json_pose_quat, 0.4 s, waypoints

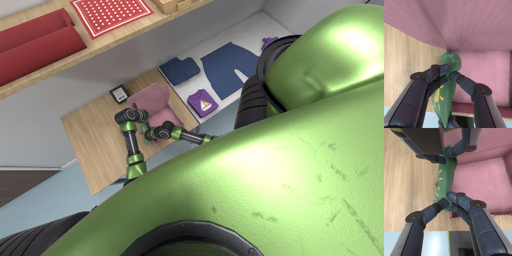R 434 66 960, 54 13 -83, 1 -99 -15, 0, tips 0 -7 144, 12 6 148, -12 7 148. L 538 66 961, 34 15 -93, -8 -98 -18, 0, tips 0 11 145, 12 -5 147, -12 -3 148. Base. Camera 76 -29 1770, 26 -18 -95, -56 -83 0
{"right": {"position": [0.434, 0.066, 0.960], "rotation": [0.074, -0.956, 0.017, -0.282], "gripper": 0.000, "thumb": [0.000, -0.007, 0.144], "index": [0.012, 0.006, 0.148], "middle": [-0.012, 0.007, 0.148]}, "left": {"position": [0.538, 0.066, 0.961], "rotation": [0.083, -0.981, 0.053, -0.168], "gripper": 0.000, "thumb": [0.000, 0.011, 0.145], "index": [0.012, -0.005, 0.147], "middle": [-0.012, -0.003, 0.148]}, "base": [0.000, 0.000, 0.000]}

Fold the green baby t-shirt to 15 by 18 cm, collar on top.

{"right": {"position": [0.433, 0.035, 0.942], "rotation": [0.086, -0.956, 0.021, -0.280], "thumb": [0.000, 0.016, 0.131], "index": [0.012, -0.016, 0.136], "middle": [-0.012, -0.015, 0.135]}, "left": {"position": [0.539, 0.036, 0.942], "rotation": [0.095, -0.980, 0.054, -0.168], "thumb": [0.000, -0.017, 0.130], "index": [0.012, 0.016, 0.136], "middle": [-0.012, 0.019, 0.135]}}
